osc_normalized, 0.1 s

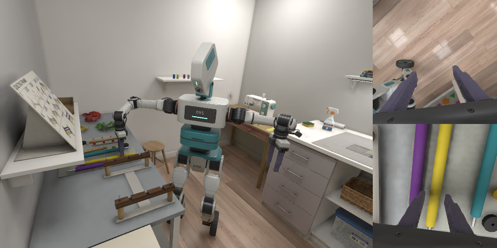R 300 -484 54, 0 0 -100, -71 -70 0, 44. L 301 451 174, 0 0 -100, 97 26 0, 80. Base. Camera 1283 189 709, -91 -22 -35, -26 96 7

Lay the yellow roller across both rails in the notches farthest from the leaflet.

[0.002, 0.000, -0.049, 0.000, 0.000, 0.000, 0.32, 0.000, 0.000, 0.000, 0.000, 0.000, 0.000, -0.26, 0.000, 0.000, 0.000]
